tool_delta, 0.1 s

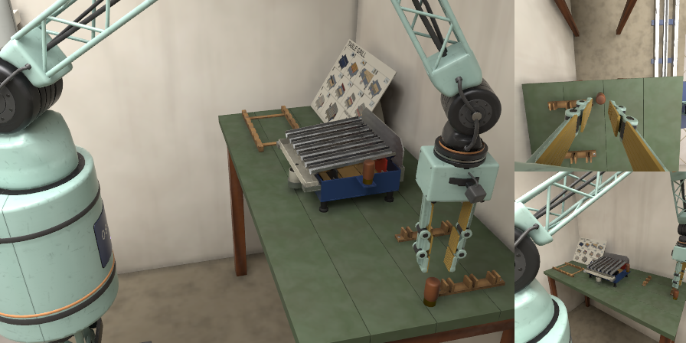R 349 676 828, -1 100 2, -100 -1 -2, 43. Base. Camera 795, -1 49 87, 100 3 0

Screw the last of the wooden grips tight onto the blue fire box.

R504499511501502499500 B500500500
